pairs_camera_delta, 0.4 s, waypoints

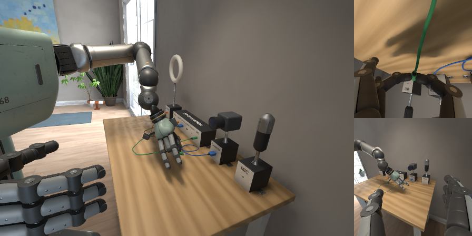R -153 66 233, 63 -17 76, 77 24 -59, 126, tips 0 -75 145, 23 74 147, 0 74 147, -23 74 147. L 7 136 652, 49 87 8, 26 -22 94, 5, tips 0 14 129, 23 -79 145, 0 -9 131, -23 -78 145. Base. Camera 426, 6 -93 -35

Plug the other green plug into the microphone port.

R: position x=+0 y=+0 z=-1 rotation rx=+0.0 ry=+0.0 rz=-0.2 | L: position x=+84 y=+35 z=-58 rotation rx=+1.3 ry=-19.5 rz=-7.3 grip=-5 thumb thumb_x=+0 thumb_y=-19 thumb_z=-14 index index_x=+0 index_y=+1 index_z=+1 middle middle_x=+0 middle_y=+28 middle_z=-24 ring ring_x=+0 ring_y=+1 ring_z=+0 | base forward=+0 left=+0 turn_left=+0.0
